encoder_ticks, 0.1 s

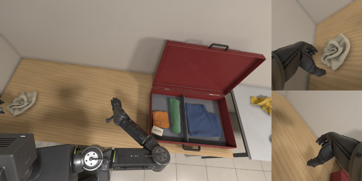R joints 101 105 -123 141 32 -39 52, 389 -321 1003, 23 3 -97, 96 15 23, 66, tips 13 0 105, 18 78 105, 3 79 105, -11 80 102, -23 80 90. L joints 97 83 -122 109 44 -44 68, 477 435 936, 0 -1 -100, -95 -31 0, 64, tips 12 -1 104, 18 -78 106, 3 -78 105, -11 -78 102, -23 -79 90. Torso joints 786. Base. Camera 37 -314 1965, 43 -17 -89, -14 -98 12
3194,3240,653,3657,2414,1602,2643,66,13,0,105,18,78,105,3,79,105,-11,80,102,-23,80,90,3149,2995,656,3287,2553,1549,2822,64,12,-1,104,18,-78,106,3,-78,105,-11,-78,102,-23,-79,90,786,0,0,2048

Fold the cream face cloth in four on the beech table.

3194,3239,653,3657,2414,1602,2643,66,13,0,105,18,78,105,3,79,105,-11,79,102,-23,80,90,3144,2981,656,3273,2547,1543,2848,63,12,-4,104,18,-76,105,3,-76,105,-11,-76,102,-23,-79,90,786,0,0,2048
